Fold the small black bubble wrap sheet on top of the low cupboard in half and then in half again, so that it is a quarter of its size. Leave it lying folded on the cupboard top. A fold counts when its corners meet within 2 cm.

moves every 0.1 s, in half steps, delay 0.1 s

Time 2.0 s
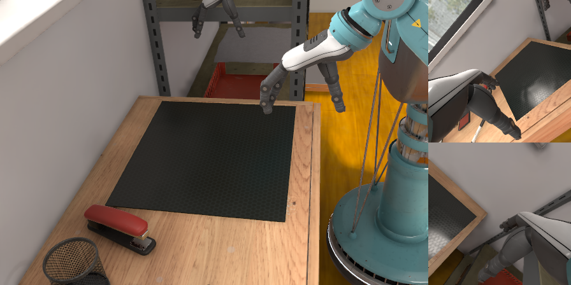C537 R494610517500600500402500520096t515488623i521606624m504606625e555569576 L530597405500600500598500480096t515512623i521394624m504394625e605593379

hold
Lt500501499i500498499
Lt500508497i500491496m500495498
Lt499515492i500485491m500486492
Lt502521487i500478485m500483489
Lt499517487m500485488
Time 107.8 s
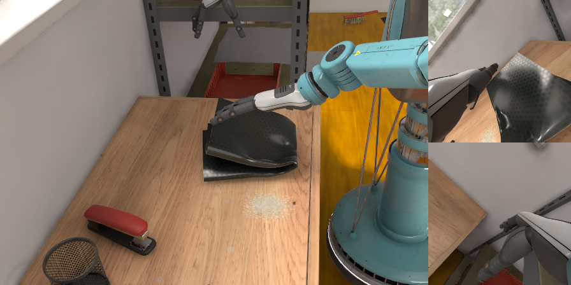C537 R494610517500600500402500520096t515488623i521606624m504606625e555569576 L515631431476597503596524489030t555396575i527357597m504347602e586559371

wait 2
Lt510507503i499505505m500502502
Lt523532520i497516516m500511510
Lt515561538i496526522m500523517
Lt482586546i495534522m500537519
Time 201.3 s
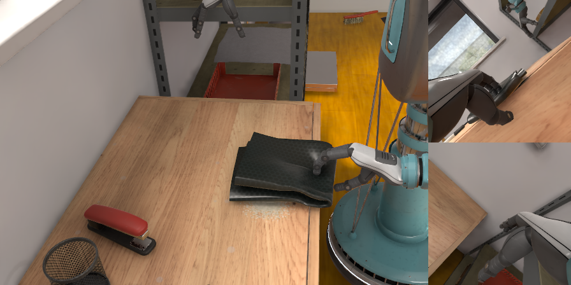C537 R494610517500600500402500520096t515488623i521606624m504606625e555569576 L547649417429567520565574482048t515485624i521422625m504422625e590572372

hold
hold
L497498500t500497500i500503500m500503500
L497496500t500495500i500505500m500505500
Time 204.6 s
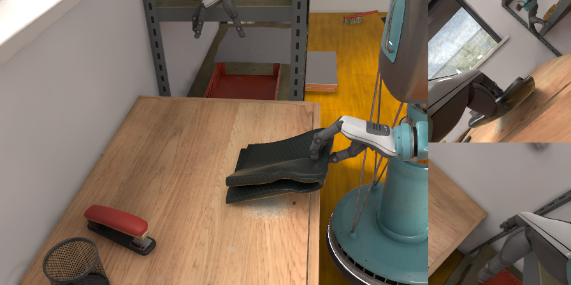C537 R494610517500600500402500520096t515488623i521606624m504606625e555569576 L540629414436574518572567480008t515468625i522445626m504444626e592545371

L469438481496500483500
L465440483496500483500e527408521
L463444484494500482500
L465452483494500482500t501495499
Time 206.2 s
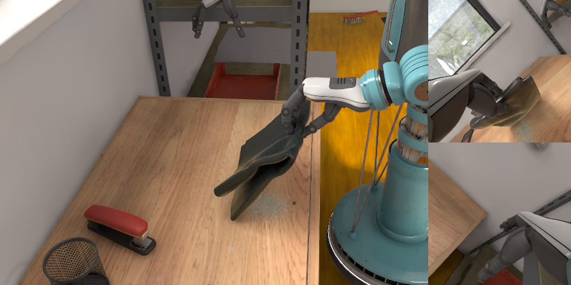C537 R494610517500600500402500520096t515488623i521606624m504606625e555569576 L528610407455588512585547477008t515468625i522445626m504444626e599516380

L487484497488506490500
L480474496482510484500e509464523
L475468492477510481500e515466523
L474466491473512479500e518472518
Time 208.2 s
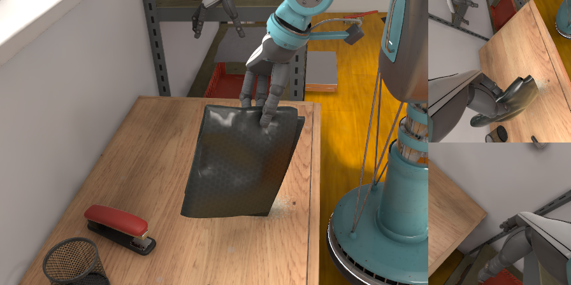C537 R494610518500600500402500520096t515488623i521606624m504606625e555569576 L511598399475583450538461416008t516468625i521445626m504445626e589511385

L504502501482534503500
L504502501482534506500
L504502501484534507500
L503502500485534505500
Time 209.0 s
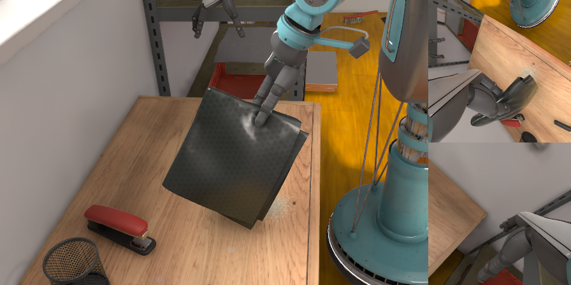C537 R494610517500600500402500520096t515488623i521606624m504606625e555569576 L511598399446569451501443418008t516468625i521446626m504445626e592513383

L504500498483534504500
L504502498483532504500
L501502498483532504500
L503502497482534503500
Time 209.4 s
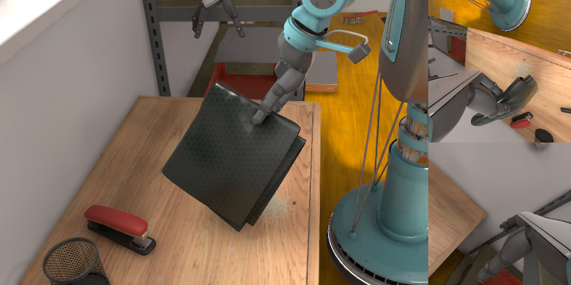C537 R494610517500600500402500520096t515488623i521606624m504606625e555569576 L511598399433561458484433428008t516468625i521446626m504445626e594514382

L503502497482534503500
L505504497482534503500
L508506497482534503500
L508508494483534504500
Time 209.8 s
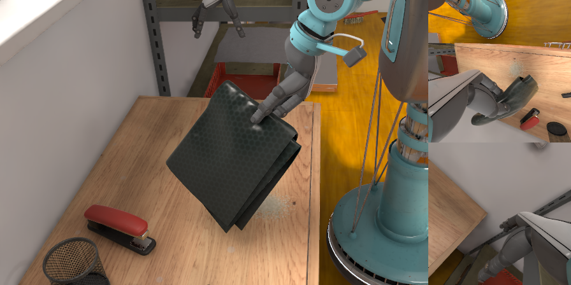C537 R494610517500600500402500520096t515488623i521606624m504606625e555569576 L512598398422555469469424443008t516468625i521446626m504445626e596515381

L509510492485534503500
L511512493483534501500
L511512493482532503500
L511510493482532503500
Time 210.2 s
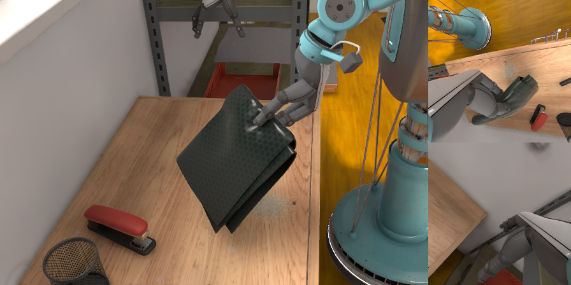C537 R494610517500600500402500520096t515488623i521606624m504606625e555569576 L514601397414549485458416465008t516468625i521446626m504445626e599516380

L509508492483534501500
L509508492483534501500
L508508494483534501500
L508508494483534501500
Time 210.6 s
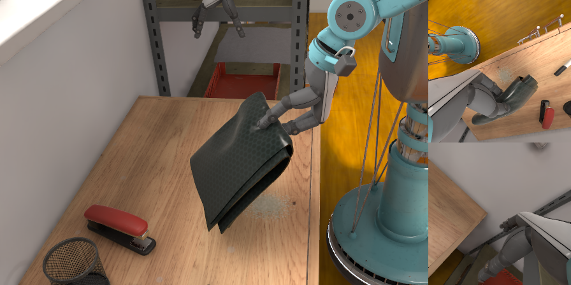C537 R494610517500600500402500520096t515488623i521606624m504606625e555569576 L515602397412548499453413484008t516468625i521446626m504445626e601516380

L506508492483534501500
L505508494485530503500
L504506495487524502500
L505504497492518501500
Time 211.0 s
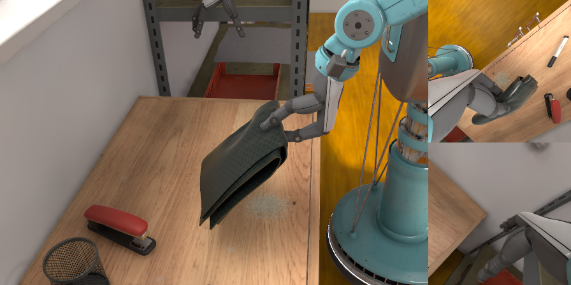C537 R494610517500600500402500520096t515488623i521606624m504606625e555569576 L517604396413547513453412504008t516468625i521446626m504445626e602517379

L503502497494514500500
hold
hold
hold
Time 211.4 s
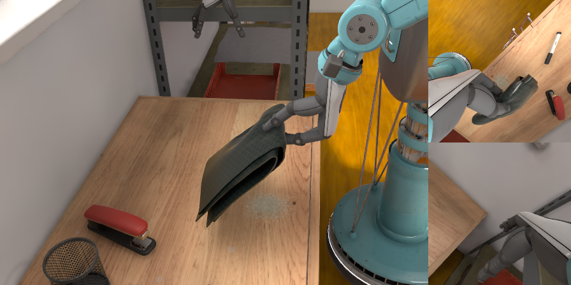C537 R494610517500600500402500520096t515488623i521606624m504606625e555569576 L517604396414547517453412509008t516468625i521446626m504445626e603518379

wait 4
L514512496500500503500
L528526492499500507500
L540540490501500511500
L547550491502500513500
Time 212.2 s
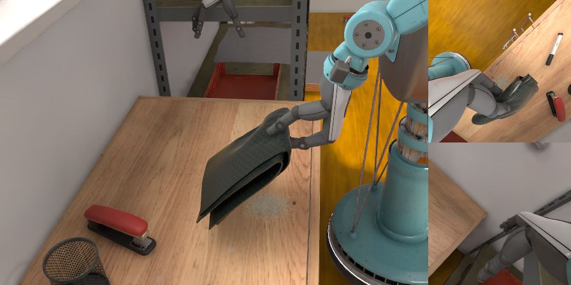C537 R494610517500600500402500520096t515488623i521606624m504606625e555569576 L521608395412544517457410509008t516468625i521446626m504445626e604517379

L550554490504500514500
L549554492504500517500
L547556491503500518500
L547558491503500518500
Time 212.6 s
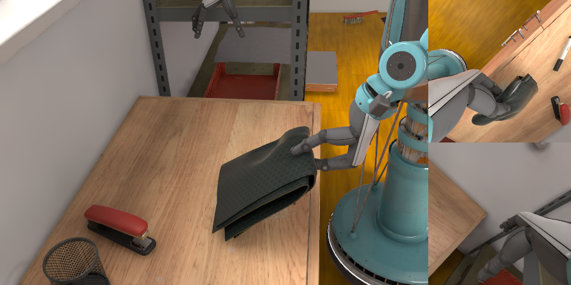C537 R494610517500600500402500520096t515488623i521606624m504606625e555569576 L531618393407533518467406506008t516468625i521446626m504445626e617530374

L546560492503500518500
L545562491503500518500e587604509
L542566494503500518500e582602518
L538566496503500515500e563588522
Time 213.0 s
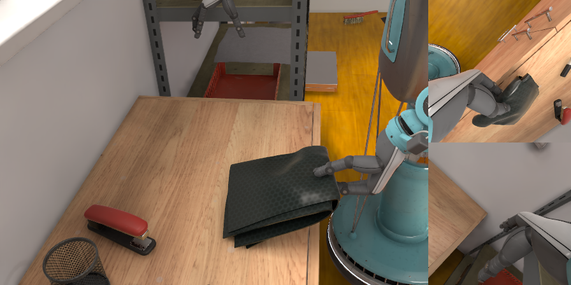C537 R494610517500600500402500520096t515488623i521606624m504606625e555569576 L541632390403517519483402503008t516468625i521446626m504445626e635551375

L528564498504502511500e543574521
L520560498502502507500
L510548498
L506534500500500500500
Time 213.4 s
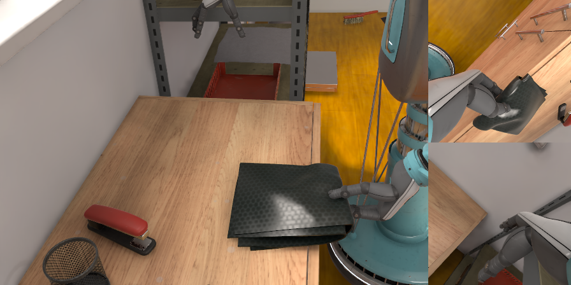C537 R494610517500600500402500520096t515488623i521606624m504606625e555569576 L545643390403511520489401502008t516468625i521446626m504445626e641565379

L503518500500500500500
hold
hold
hold
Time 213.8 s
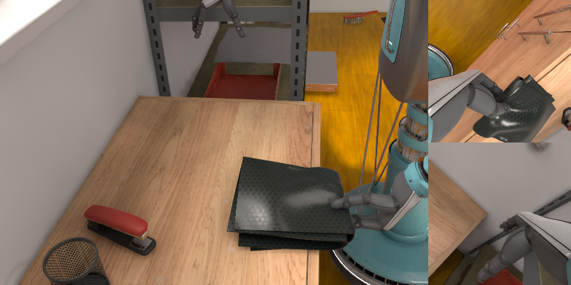C537 R494610517500600500402500520096t515488623i521606624m504606625e555569576 L546646390403511520490401502008t516468625i521446626m504445626e641567379

hold
Lt499496499i500502499m500501500
Lt499511502i500486503m500485503
Lt499532501i500462502m500463503
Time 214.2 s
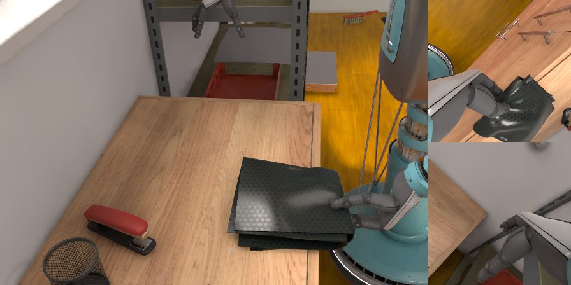C537 R494610517500600500402500520096t515488623i521606624m504606625e555569576 L546646390403511520489401502012t516469626i522443627m504442627e641567379

Lt500542497i499452497m500453499
Lt500533496
Lt500518496m500481496
hold
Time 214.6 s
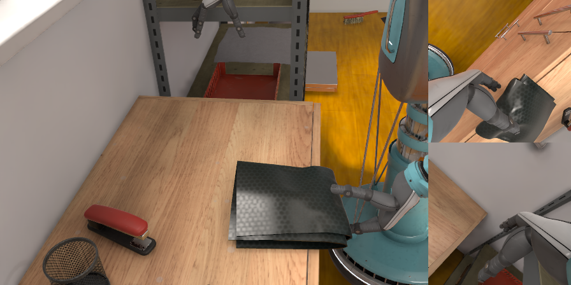C537 R494610517500600500402500520096t515488623i521606624m504606625e555569576 L546646390403511520489401502096t515510624i521399626m504396626e641567379

hold
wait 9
L501500498
L504500498
L507500498
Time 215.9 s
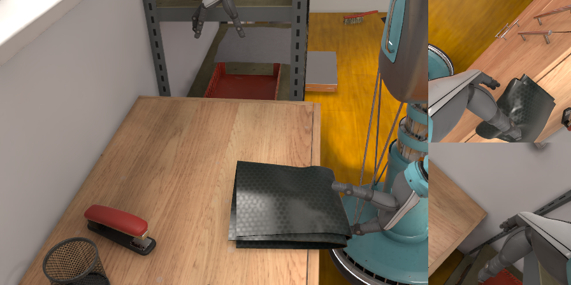C537 R494610517500600500402500520096t515488623i521606624m504606625e555569576 L546646390403511520489401502096t515512623i521398625m504394625e641566379

L508500499
L510500498
L513500498
L513500498
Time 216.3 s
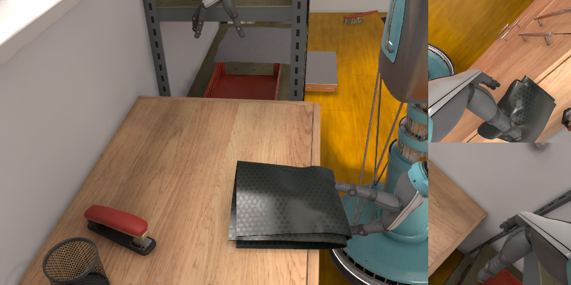C537 R494610517500600500402500520096t515488623i521606624m504606625e555569576 L548646389403511520489401502096t515512623i521398625m504394625e643565379

L511500499
L510500498
L510500498
L507500498
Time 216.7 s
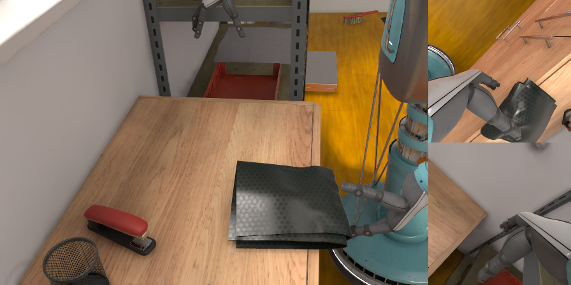C537 R494610517500600500402500520096t515488623i521606624m504606625e555569576 L550646389403511520489401502096t515512623i521398625m504394625e644564380

hold
L503500500
hold
L500500500
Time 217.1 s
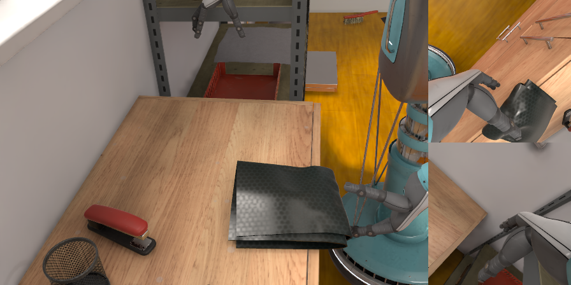C537 R494610517500600500402500520096t515488623i521606624m504606625e555569576 L551646389403511520489401502096t515512623i521398625m504394625e644564380

hold
L504498498
L520490496498500496500
L531472495499498492500
L525446495505494488500
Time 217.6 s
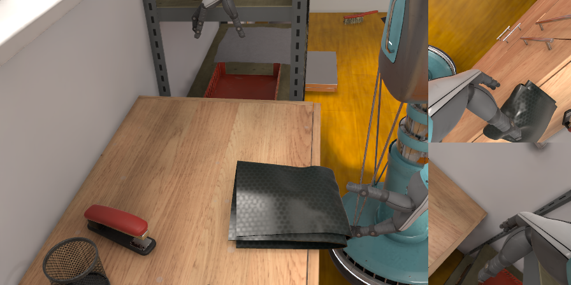C537 R494610517500600500402500520096t515488623i521606624m504606625e555569576 L554645388403513519487401503096t515512623i521398625m504394625e645558380

L513426498510486488500
L502418501516480487500
L495422503522474490500
L489440504523472491500
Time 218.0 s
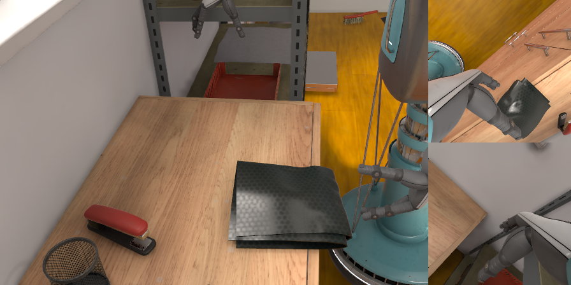C537 R494610517500600500402500520096t515488623i521606624m504606625e555569576 L556630388403521510478403492096t515512623i521398625m504394625e643539381

L487456502525472492500
L486468504525472492500
L483476504524472494500
L482480503524470494500
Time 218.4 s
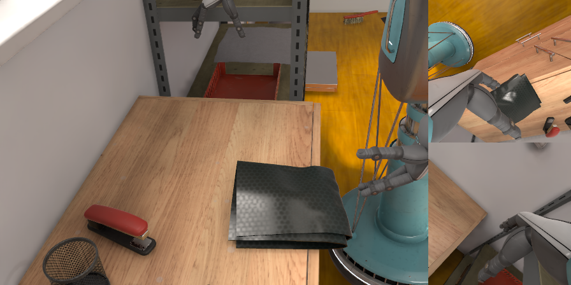C537 R494610517500600500402500520096t515488623i521606624m504606625e555569576 L553621388404527494476408470096t515512623i521398625m504394625e641532382

L482482503524470494500
L480484504524472494500
L479486503524472494500
L479488503522470495500
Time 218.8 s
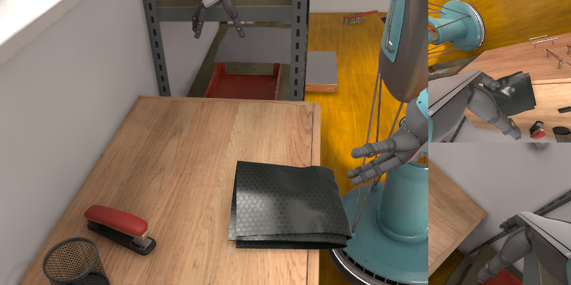C537 R494610517500600500402500520096t515488623i521606624m504606625e555569576 L550618388408534479480416450096t515512623i521398625m504394625e641534382

L479490503522470495500
L480492502522470495500
L480494502522470495500
L483496501522470495500
